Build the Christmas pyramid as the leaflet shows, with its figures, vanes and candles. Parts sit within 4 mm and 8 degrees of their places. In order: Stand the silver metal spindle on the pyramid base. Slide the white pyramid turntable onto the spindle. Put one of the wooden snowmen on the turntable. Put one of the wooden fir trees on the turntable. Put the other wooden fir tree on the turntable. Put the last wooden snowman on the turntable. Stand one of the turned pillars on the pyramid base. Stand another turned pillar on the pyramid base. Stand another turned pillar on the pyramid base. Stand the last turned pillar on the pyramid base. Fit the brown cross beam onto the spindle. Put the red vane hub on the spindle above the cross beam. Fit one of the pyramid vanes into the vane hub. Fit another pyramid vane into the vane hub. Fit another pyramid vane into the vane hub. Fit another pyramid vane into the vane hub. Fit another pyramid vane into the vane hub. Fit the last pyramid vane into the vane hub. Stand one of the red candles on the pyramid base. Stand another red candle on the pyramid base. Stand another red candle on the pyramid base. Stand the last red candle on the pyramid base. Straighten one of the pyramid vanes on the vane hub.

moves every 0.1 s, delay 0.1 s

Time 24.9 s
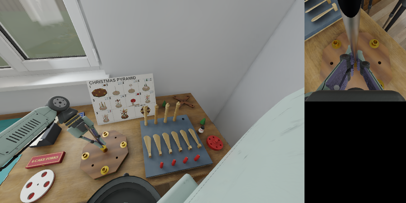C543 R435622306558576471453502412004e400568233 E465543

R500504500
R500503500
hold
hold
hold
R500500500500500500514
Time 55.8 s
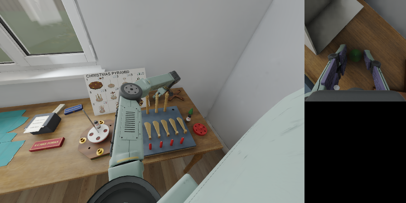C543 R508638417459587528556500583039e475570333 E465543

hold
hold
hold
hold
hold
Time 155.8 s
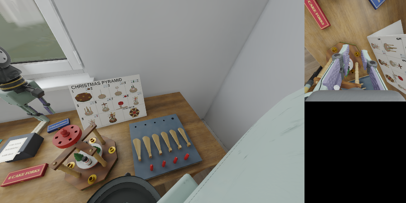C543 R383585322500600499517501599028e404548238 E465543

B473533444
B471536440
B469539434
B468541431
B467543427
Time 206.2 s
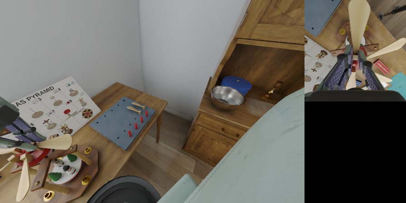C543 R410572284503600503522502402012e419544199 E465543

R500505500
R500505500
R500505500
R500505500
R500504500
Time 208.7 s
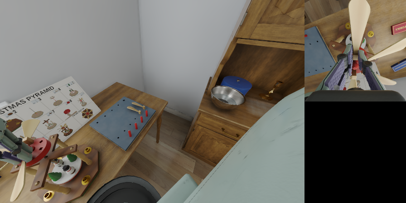C543 R406575276504600499424503435012e423543193 E465543

R500500500500500500508
hold
hold
R500496500
R499489500
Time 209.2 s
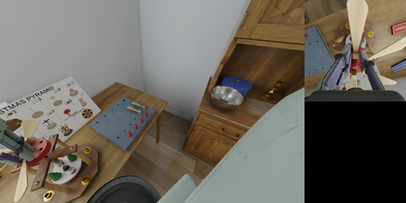C543 R406575276504600499424503435020e423543193 E465543

R500484501500501500500
R502483504500502500500e497496507
R506486513500505500500e490499515
R514493527500510500500e484499525
R521498539500515501500e478501535
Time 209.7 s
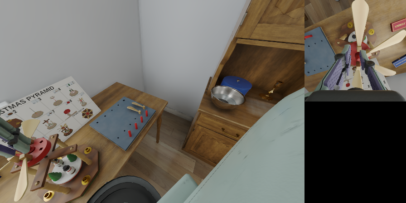C543 R408568280504600499420503440020e422541197 E465543

R524502545500520501500e479498541
R526504548500524500508e484492543
R525504547501526500500e487492543
R524504546501528500500
R524504546501530500500
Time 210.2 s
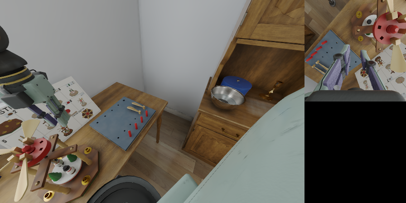C543 R421569305503600498403502477027e412539219 E465543

R523504543501530500500
R523503542502530500500
R523504542502531500500
R523505541501531500500
R524506540501532500500
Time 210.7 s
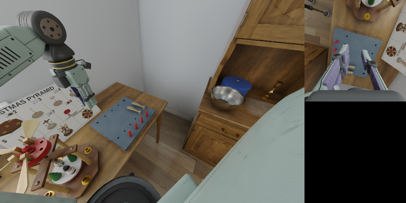C543 R433571328501600498406502534028e407541246 E465543

R524507538501531500500
R525510537502531500500
R525515536502532500500
R525520533501531500500
R526524531501531500500e510508533
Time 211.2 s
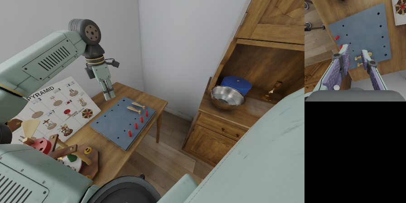C543 R447577348500600498441501580028e409546271 E465543

R527529529501532500500e510504526
R526532525501531500500e508510524
R523533521501528499500
R521533518501525499500
R516526513501519500500
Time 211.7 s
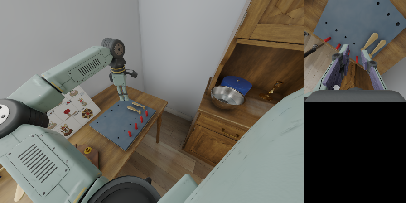C543 R460593362500600499493501600028e414551287 E465543

R510517508501512500500
R505510504501506499500
hold
hold
hold
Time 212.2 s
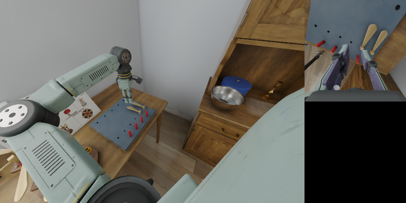C543 R464600366500600500509500600028e415557292 E465543

hold
R501500500
R503505502500502500500e502498502
R510515506500507500500e505495505
R516529511500513500500e510490510
R520539513500517500500e513488513
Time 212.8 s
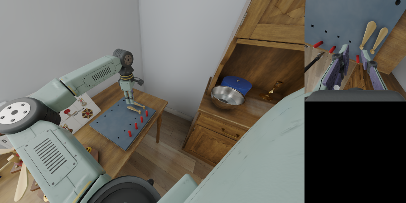C543 R467604367500600500516500599028e416556293 E465543

R518543513500518500500e514488513
R513539510501516499500e513488511
R507529507501512499500e510490507
R503516504501507500500e505495503
Re502498501
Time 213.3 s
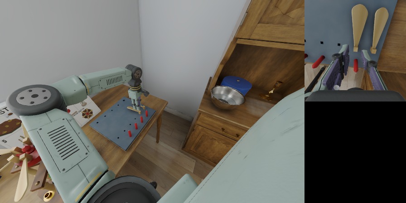C543 R474623373500600499542501591028e423550299 E465543

hold
hold
hold
R500506500
R500511500500501499500
R500516500
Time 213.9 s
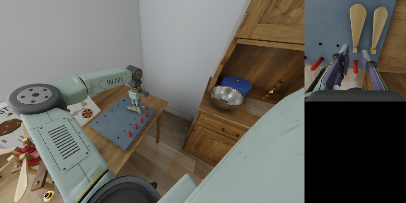C543 R474625373500600500543500590028e423550300 E465543

R500517500
R500515500
R500512499
R500508500
R500505500
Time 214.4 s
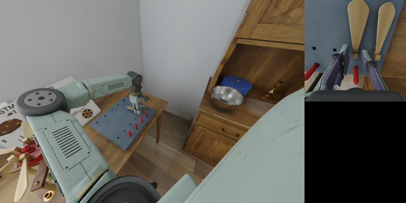C543 R474633373501600500544500590028e422554300 E465543

hold
hold
hold
R500500500500500500481
hold
hold
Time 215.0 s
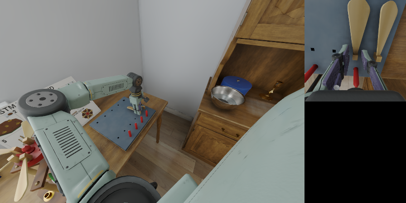C543 R474634373501600500544500590027e422555301 E465543

hold
hold
hold
hold
R500500500500500500496
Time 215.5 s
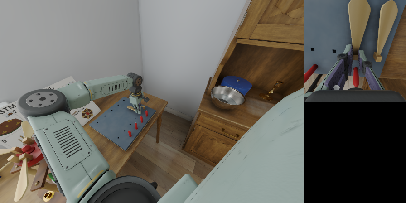C543 R474634373501600500544500590012e422555301 E465543

R500496500
R500490500
R500484500
R500480500500499501500
R497473496500493501500
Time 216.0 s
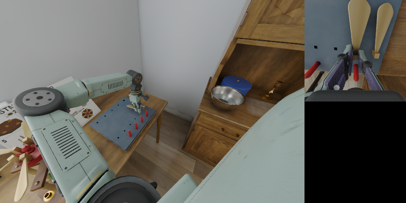C543 R474629373501600500544500590012e423553300 E465543

R491465490500485500500e492491485
R485460485500478500500e485498480
R482461481500473500500e484500478
R481463478499469500500e484501477
R481466478499468501500e488494476
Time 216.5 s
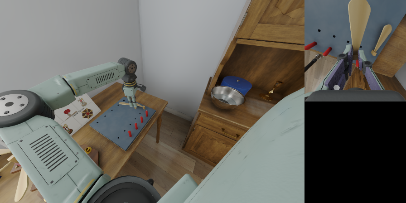C543 R468610366500600501509499600012e418549292 E465543

R481470478499468501500e492487476
R482472479499468501500e491493478
R482473479499466500500e492493477
R483475479499467500500e496486476
R484476479499467501500e496490478
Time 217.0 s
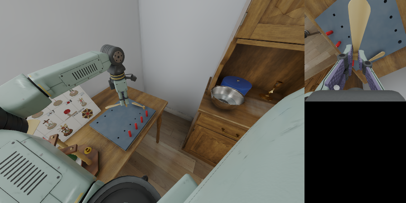C543 R458594354499600500450499587012e412545279 E465543

R485477479499467501500e494496480
R484478480499467500500e496492478
R484479479499467500500
R485479479499467501500e499489476
R484480479499467501500e497496479
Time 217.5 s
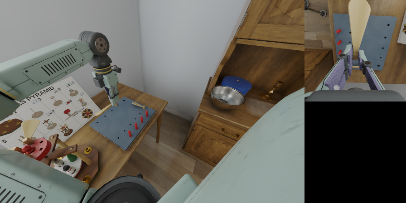C543 R449582343499600499409499542012e410539265 E465543

R484482478499467500500e499493476
R484483478499467500500
R484483477499467500500e501492474
R484483477499467500500e499498477
R482485476498466500500e501495474
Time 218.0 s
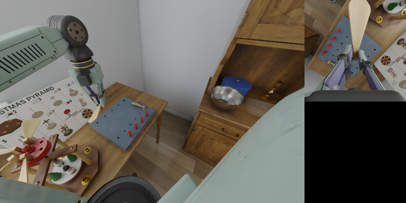C543 R441572330500600497402499481012e410535252 E465543

R482485474498467500500
R482486474499467500500e504495470
R482487472499466500500e501502471
R480490471499467500500
R479491470499467500500e504501468
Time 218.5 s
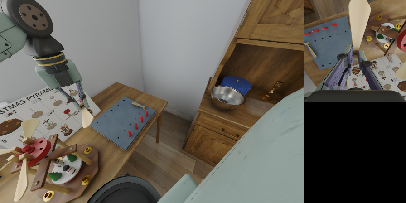C543 R431565316502600497432499427012e412533236 E465543

R479493469499468500500e500509471
R477496467499468499500e499514470
R476499465499469499500e502514467
R474502461499468499500e504516464
R475507463499472500500e507514465
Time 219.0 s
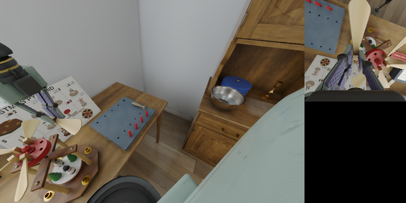C543 R419562298505600499485500401012e413538218 E465543

R477512467499478500500
R483514475499484500500
R490512486499490500500e509500482
R495509494500495500500e507497490
Re504497496
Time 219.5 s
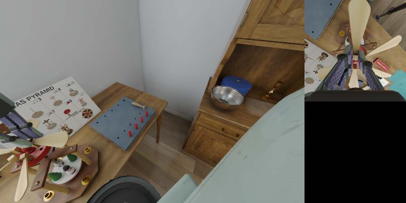C543 R410568285506600499518498402012e417543203 E465543

R500501499500500500500
R500499500
hold
R500501500500499500500
R500504499501498501500
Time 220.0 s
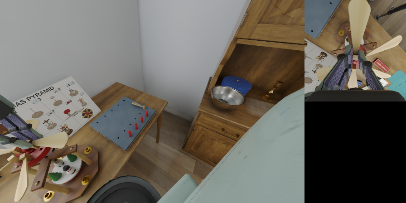C543 R410569284506600500518499402012e418542202 E465543

R500505499502497502500
R501505500
R501504501
R500503500
R500502500
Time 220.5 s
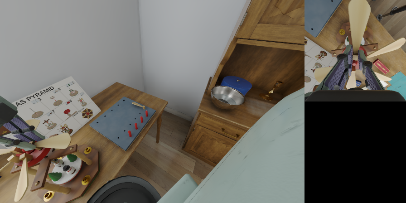C543 R410571284504600502521501402012e419543200 E465543

R500503500
R500503500
R500504500
R500504500
R500505500
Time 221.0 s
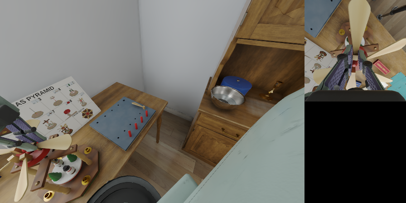C543 R410573284504600502521501402012e419544199 E465543

R500505500
R500505500
R500504501
R500503500
hold
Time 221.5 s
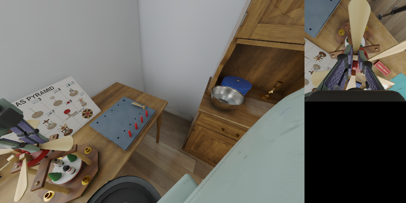C543 R410575284504600502521501402012e419545199 E465543

R500500500
hold
R500500500500501500500
R500500498500505500500
R500500497500510500500
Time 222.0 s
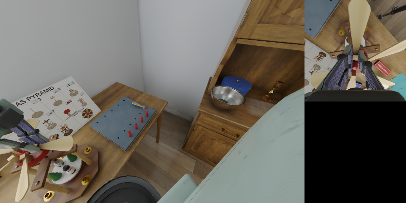C543 R410575284504600502520501402012e418545199 E465543

R500500495500517500500e503498497
R500499494500523500500e504497497
R499499493500526500500e502500497
R497500493500527500500e503499496
R497500493500527500500e504497495
